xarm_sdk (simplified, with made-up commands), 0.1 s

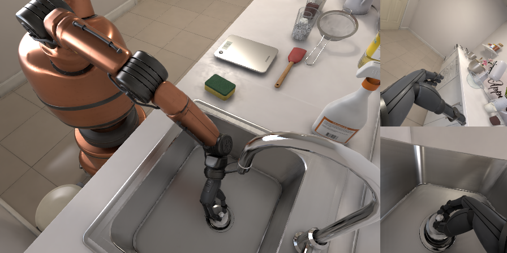R 390 -664 768, 31 -55 -77, -87 -49 0, 14, tips 13 27 104, 20 54 105, 5 53 104, -8 36 48. L 475 365 1104, 92 -38 -12, -33 -89 33, 81, tips 13 10 103, 18 -89 104, 3 -89 105, -11 -90 102. Camera 265 -844 1506, 12 58 -81, 97 -23 -2
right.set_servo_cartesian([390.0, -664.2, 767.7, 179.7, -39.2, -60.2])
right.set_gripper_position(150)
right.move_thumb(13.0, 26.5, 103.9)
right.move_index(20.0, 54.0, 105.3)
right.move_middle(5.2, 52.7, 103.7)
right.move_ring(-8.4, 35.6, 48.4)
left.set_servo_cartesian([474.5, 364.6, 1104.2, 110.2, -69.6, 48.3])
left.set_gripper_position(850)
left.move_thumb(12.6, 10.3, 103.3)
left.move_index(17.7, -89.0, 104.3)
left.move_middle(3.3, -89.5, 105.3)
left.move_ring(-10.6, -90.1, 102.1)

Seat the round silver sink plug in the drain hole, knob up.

right.set_servo_cartesian([390.2, -664.3, 758.3, 179.8, -39.4, -60.2])
right.set_gripper_position(0)
right.move_thumb(14.0, 31.3, 102.8)
right.move_index(19.0, 51.0, 104.4)
right.move_middle(5.2, 50.5, 102.8)
right.move_ring(-8.4, 35.7, 48.4)
left.set_servo_cartesian([474.4, 364.9, 1104.1, 110.1, -69.6, 48.3])
